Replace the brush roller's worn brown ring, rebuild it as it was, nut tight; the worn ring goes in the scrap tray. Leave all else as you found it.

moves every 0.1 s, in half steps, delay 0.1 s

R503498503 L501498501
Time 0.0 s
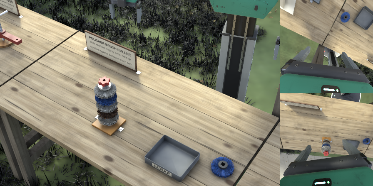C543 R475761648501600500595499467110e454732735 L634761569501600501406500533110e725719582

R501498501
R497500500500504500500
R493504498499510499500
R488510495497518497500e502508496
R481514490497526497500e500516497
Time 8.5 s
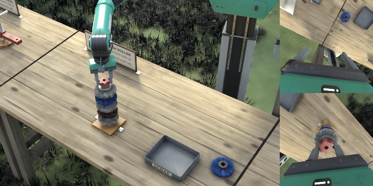C543 R450815604500600500406500466048e455759698 L634761569501600501406500533110e725719582

R501496504501386501500
R501496504501386501500
R501496504501386501500
R501496504501386501500
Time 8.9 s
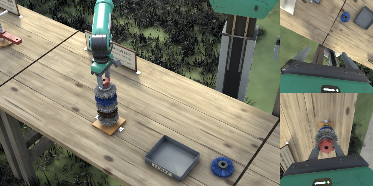C543 R450815604500600500462500408048e454757698 L634761569501600501406500533110e725719582

R501496504501386501500
R500496503501386501500
R500496503501386501500
R500496503501390501500
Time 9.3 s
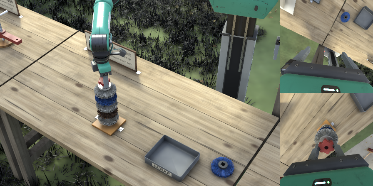C543 R450815604500600500542500409048e453755698 L634761569501600501406500533110e725719582

R500496503500402500500
R500496503500438500500
hold
hold
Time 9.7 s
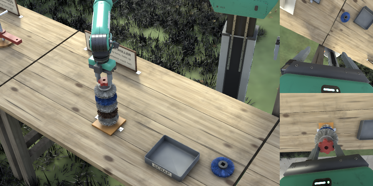C543 R450815605500600500589500455048e453753698 L634761569501600501406500533110e725719582

hold
R501496501500500500512
R501494501500506500500
R501494501500536500500
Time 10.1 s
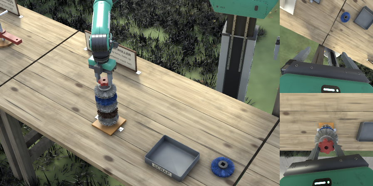C543 R450815605500600500590500456057e453753698 L634761569501600501406500533110e725719582

R503498503500570500500
R503500503500596500500
R503498503500608500500
R501498501500612500500
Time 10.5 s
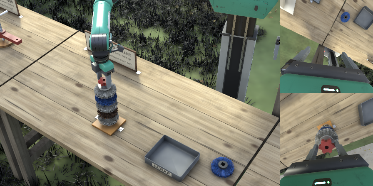C543 R450814605501600500554500416060e453754698 L634761569501600501406500533110e725719582

R501496501499614501500e506518495
R501498501501614501500
R504498502500614500500
R503498500499614501500
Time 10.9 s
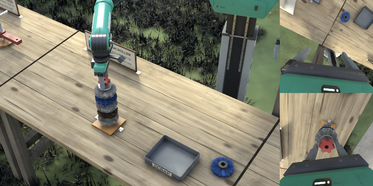C543 R449814605500600501475501403060e454757698 L634761569501600501406500533110e725719582

R501498501499614501500
R501498501500614500500
R503498503500614500500
R503498503500614500500
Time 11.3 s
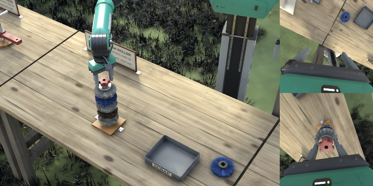C543 R450814605500600500412500453060e455759698 L634761569501600501406500533110e725719582

R501496501499614501500
R501498501499614501500
R503498503500614500500
R501498501500614500500
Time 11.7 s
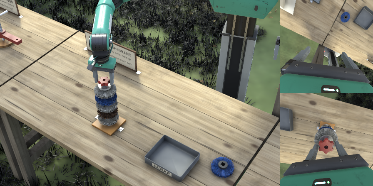C543 R450814605500600500403500524060e456761698 L634761569501600501406500533110e725719582

R501498501500614500500e510524491
R501498501500614500500
R503498503500614500500
R501498501500614500500
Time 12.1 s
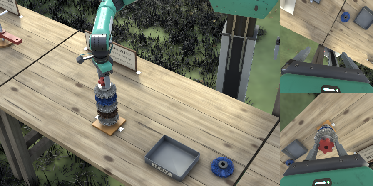C543 R450814605501600500462500593060e457765697 L634761569501600501406500533110e725719582

R501498501500614500500
R503498503501614501500
R504498502501612501500
R501498501499604501500e515528489
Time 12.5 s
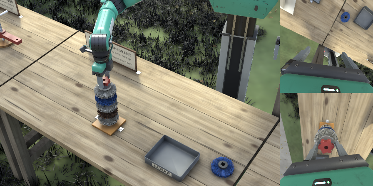C543 R450814605500600500543500590060e459769697 L634761569501600501406500533110e725719582

R501498501500592500500
R503498503500556500500
hold
R501498501500502500500
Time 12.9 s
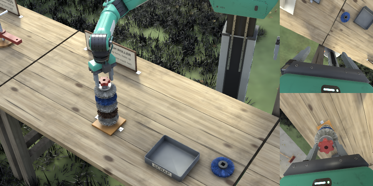C543 R450814605500600500583500556060e461773696 L634761569501600501406500533110e725719582

hold
R501498501500500500460
R501498501500500500460
R501500501499494501460
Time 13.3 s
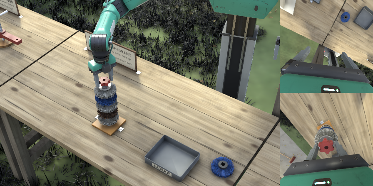C543 R449814605500600500583500556048e461773696 L634761569501600501406500533110e725719582

R503500503500464500490
R503500503500430500490
R503500503500404500490
R503500503500392500500
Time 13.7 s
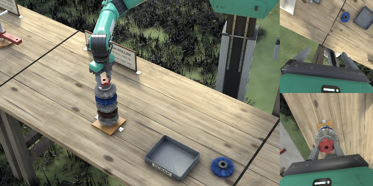C543 R449814605500600500560500580048e460771696 L634761569501600501406500533110e725719582

R503500503500386500500
R503500503500386500500
R503500503500386500500
R503500503500386500500
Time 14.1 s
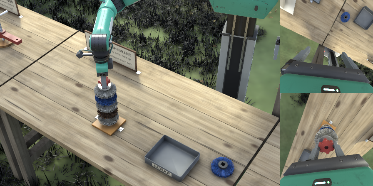C543 R449814604500600500492500600048e458767697 L634761569501600501406500533110e725719582

R503498503500386500500
R503498503500386500500
R503498503500386500500
R503498503500386500500
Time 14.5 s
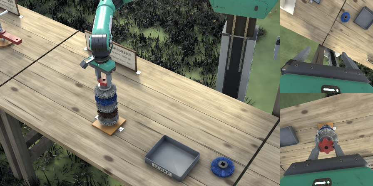C543 R449814604500600500415500553048e456763698 L634761569501600501406500533110e725719582

R503498503500386500500
R501498504500386500500
R501500504500384500500
R501500504500384500500
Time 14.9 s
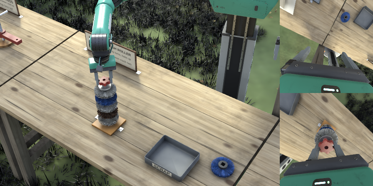C543 R450814604500600500404500473048e455759698 L634761569501600501406500533110e725719582

R501500504501386501500
R501500504501386501500
R501500504501386501500
R500500503501386501500
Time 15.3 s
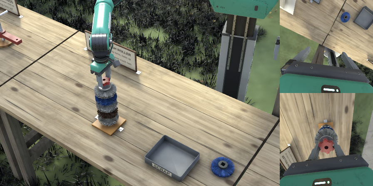C543 R450814604500600500447500415048e454757698 L634761569501600501406500533110e725719582

R500500503501386501500
R500500503501386501500
R500500503501386501500
R500500503501388501500
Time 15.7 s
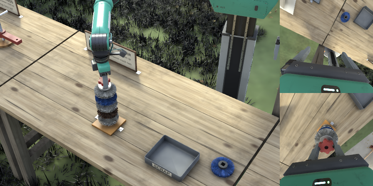C543 R450814604500600500536500407048e453755698 L634761569501600501406500533110e725719582

R501500501501394501500
R501500501501408501500
R501500501500444500500
hold
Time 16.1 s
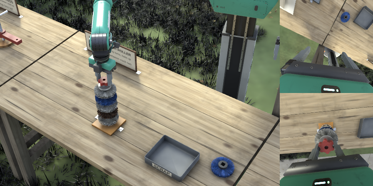C543 R450814605500600500585500448048e453753698 L634761569501600501406500533110e725719582

hold
hold
R501498501500500500512
R501498501500506500500
R501496501500536500500
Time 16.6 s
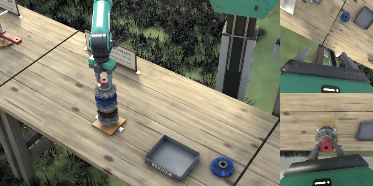C543 R450814605501600500590500456055e453753698 L634761569501600501406500533110e725719582

R501496501500570500500
R501496501500596503500
R501498501500608503500
R503498503500612500500
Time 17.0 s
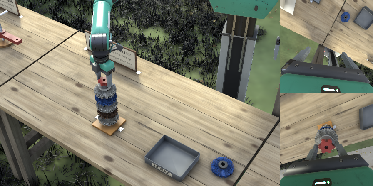C543 R450814604500600500563500422060e453754698 L634761569501600501406500533110e725719582

R501498501499614499500
R501496501499614501500e506518495
R501498501500614500500
R503498503500614500500
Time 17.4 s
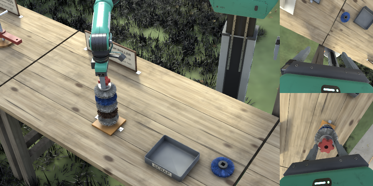C543 R449814604500600500496500400060e454756698 L634761569501600501406500533110e725719582

R501498501499614501500
R503498503499614501500
R501496501500614500500
R501498501500614500500
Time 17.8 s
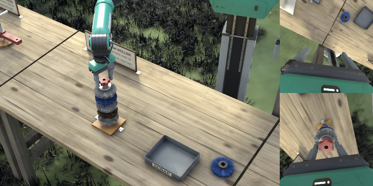C543 R450814604500600500423500436060e455758698 L634761569501600501406500533110e725719582

R501498501500614500500
R503498503499614501500
R501498501499614501500
R503498500500614500500
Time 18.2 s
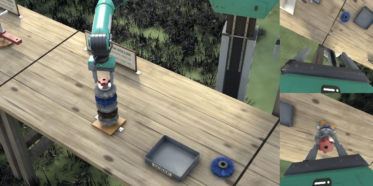C543 R449814605500600500403500524060e455761698 L634761569501600501406500533110e725719582

R503498500500614500500e512524489
R501498501500614500500
R503498503500614500500
R503498503500614500500
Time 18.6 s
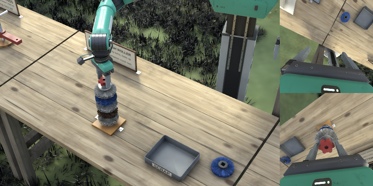C543 R449814604500600500452500588060e457765697 L634761569501600501406500533110e725718582

R501498501501614501500
R501498501501614501500
R501498501499612501500
R501498501499606501500
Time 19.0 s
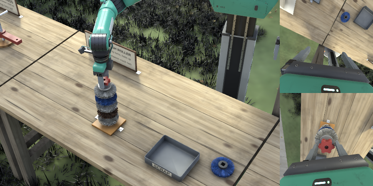C543 R449814604500600500533500594060e459768696 L634761569501600501406500533110e725718582

R503498503500592500500e515526489
R503498503500556500500
R501498501500520500500
hold
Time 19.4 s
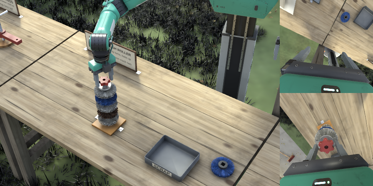C543 R450814604500600500582500557060e461772696 L634761569501600501406500533110e725718582

hold
R503498503500500500460
R503500503500494500460
R501500501500464500460
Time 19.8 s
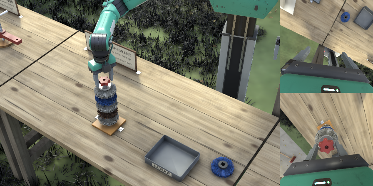C543 R449814604500600500583500556055e461773696 L634761569501600501406500533110e725718582

R501500501500430500490
R501500501500404500490
R501500501500392500490
R501500501500388500500
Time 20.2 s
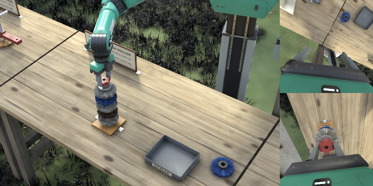C543 R450814604500600500551500586048e460770696 L634761569501600501406500533110e725718582

R501500501500386500500
R501500501500386500500
R501500501500386500500
R501500501500386500500
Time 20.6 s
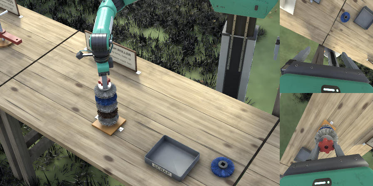C543 R450814604500600500472500596048e457765697 L634761569501600501406500533110e725718582

R501500501500386500500
R501500501500386500500
R501500501500384500500
R501500501500384500500
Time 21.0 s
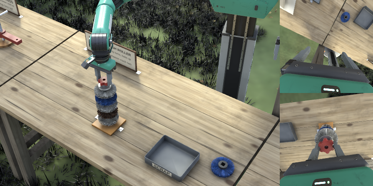C543 R450814604500600500410500544048e456761698 L634761569501600501406500533110e725718582

R501500501500386500500
R501500501500386500500
R501500501501386501500
R501500501501386501500
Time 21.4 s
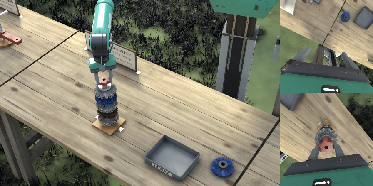C543 R450814604500600500407500462048e455758698 L634761569501600501406500533110e725718582

R501500501500386500500
R503500503500386500500
R503500503501386501500
R503500503501386501500
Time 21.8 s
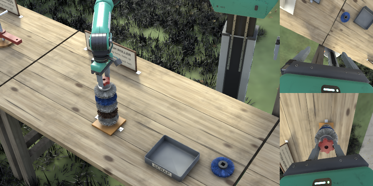C543 R450814604500600500465500406048e454756698 L634761569501600501406500533110e725718582

R503500503500386500500
R503500503500386500500
R503500503501386501500
R503500503501394501500
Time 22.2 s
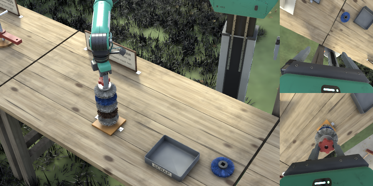C543 R450814604500600500546500411048e453754698 L634761569501600501406500533110e725718582

R503500503500408500500
R503500503500444500500
hold
hold
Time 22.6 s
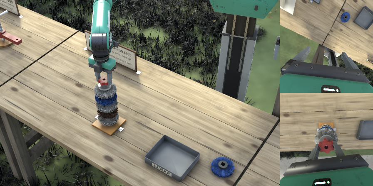C543 R450814604500600500589500455048e453752698 L634761569501600501406500533110e725718582

hold
R503498503501500501512
R503498503501506501500
R503498503500536500500
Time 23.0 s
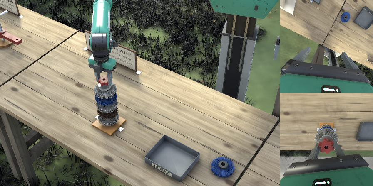C543 R450814605500600500590500456059e453752698 L634761569501600501406500533110e725718582

R501496501500570500500
R501496501500596500500
R501498501499610501500
R501498501499614501500e506518495
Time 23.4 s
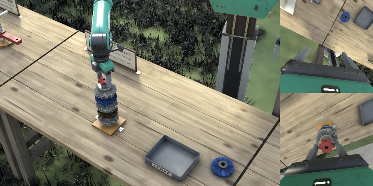C543 R450813605500600500554500416060e453753698 L634761569501600501406500533110e725718582

R501498501500614500500
R501498501500614500500
R501498501500614500500
R503498503499612501500
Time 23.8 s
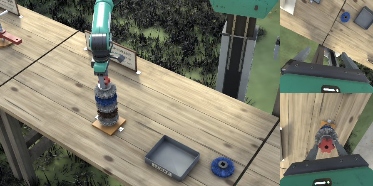C543 R450814605500600500474500403060e454756698 L634761569501600501406500533110e725718582

R503498503499614501500
R503498503500614500500
R501498501500614500500
R501498501500614500500
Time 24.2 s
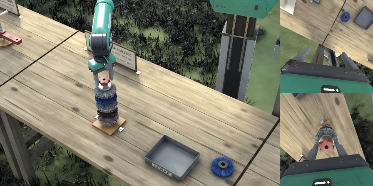C543 R450814605500600500417500445060e455758698 L634761569501600501406500533110e725718582

R501498501499614501500
R501498501499614501500
R501498501500614500500
R503498503500614500500
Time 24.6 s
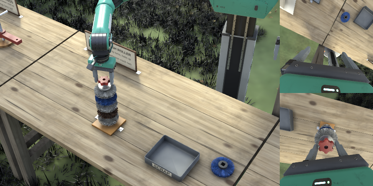C543 R449814605500600500406500534060e455760698 L634761569501600501406500533110e725718582

R503498503500614500500
R501498501500614500500e510524491
R501498501500614500500
R501498501500614500500
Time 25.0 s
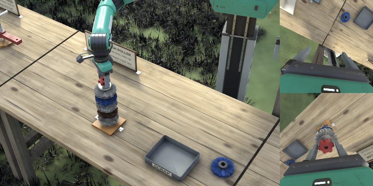C543 R449814605500600500462500593060e457764698 L634761569501600501406500533110e725718582

R501498501501614501500
R501498501501614501500
R504498502500612500500
R503498503499606501500
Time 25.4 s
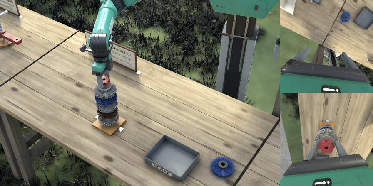C543 R449814605500600500543500590060e459768697 L634761569501600501406500533110e725718582

R503498503500592500500
R501498501500556500500
hold
hold
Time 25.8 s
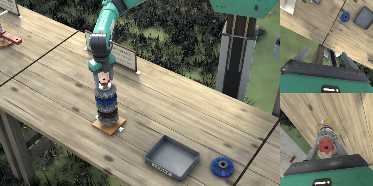C543 R450814605500600500582500557060e460771696 L634761569501600501406500533110e725718582

R503498503500500500500
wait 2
R501498501500500500460
R501500501500494500460
R501500501500464500460e500502494
